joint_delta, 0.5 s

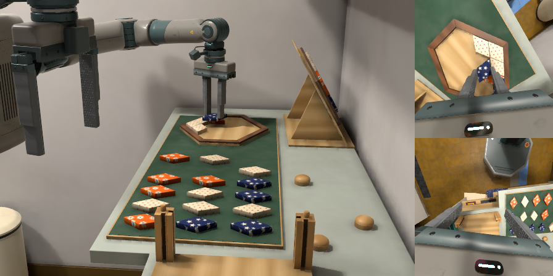R joints 120 46 -92 118 -62 98 -107, 475 -216 263, 0 0 -100, 0 100 0, 128. L joints 113 96 -108 109 -91 95 -92, 399 625 62, 0 0 -100, -96 26 0, 40. Torso joints 590. Base. Camera 940 -812 500, -35 88 -32, 93 37 0

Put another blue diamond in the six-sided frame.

L489499492499495481500460
